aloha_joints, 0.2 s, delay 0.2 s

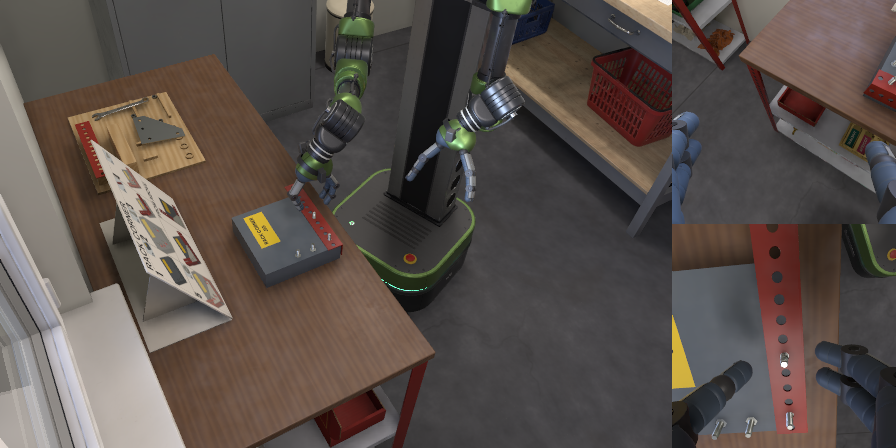R joints -33 40 65 -33 -81 -127, 662 84 107, 1 -1 -100, -93 37 -1, 50, tips 0 -34 146, 12 33 146, -12 33 146. L joints 28 3 134 49 -108 80, 511 338 214, 62 16 -77, 12 -99 -11, 126, tips 0 75 145, 12 -74 147, -12 -74 147. Torso joints 619. Base. Camera 1506 765 1229, -54 -39 -74, -62 78 4
[0.491, 0.052, 2.341, 0.848, -1.885, 1.402, 1.00, 0.000, 0.075, 0.145, 0.012, -0.074, 0.147, -0.012, -0.074, 0.147, -0.575, 0.697, 1.138, -0.573, -1.409, -2.214, 0.39, 0.000, -0.034, 0.146, 0.012, 0.033, 0.146, -0.012, 0.033, 0.146, 0.619, 0.000, 0.000, 0.000]

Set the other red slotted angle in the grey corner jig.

[0.490, 0.052, 2.342, 0.848, -1.884, 1.402, 1.00, 0.000, 0.075, 0.145, 0.012, -0.074, 0.147, -0.012, -0.074, 0.147, -0.539, 0.623, 1.287, -0.579, -1.384, -2.249, 0.40, 0.000, -0.034, 0.146, 0.012, 0.033, 0.146, -0.012, 0.033, 0.146, 0.619, 0.000, 0.000, 0.000]
